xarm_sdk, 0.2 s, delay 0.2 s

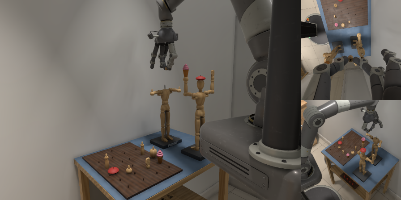R 634 19 434, 1 -1 -100, 99 12 1, 12, tips 0 -20 176, 30 97 175, 0 16 178, -30 99 175. Camera -278 472 454, 91 -36 -19, -37 -93 -3
arm.set_servo_cartesian([633.7, 18.8, 434.0, 179.3, 0.7, 97.0])
arm.set_gripper_position(68)
arm.move_thumb(0.0, -19.6, 175.8)
arm.move_index(30.3, 96.7, 175.4)
arm.move_middle(0.0, 15.8, 178.1)
arm.move_ring(-30.3, 98.5, 174.7)

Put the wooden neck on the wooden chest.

arm.set_servo_cartesian([684.4, 8.9, 386.9, 179.0, 1.1, 104.0])
arm.set_gripper_position(0)
arm.move_thumb(0.0, -14.6, 174.5)
arm.move_index(30.3, 94.5, 176.7)
arm.move_middle(0.0, 6.1, 174.2)
arm.move_ring(-30.3, 94.5, 176.7)
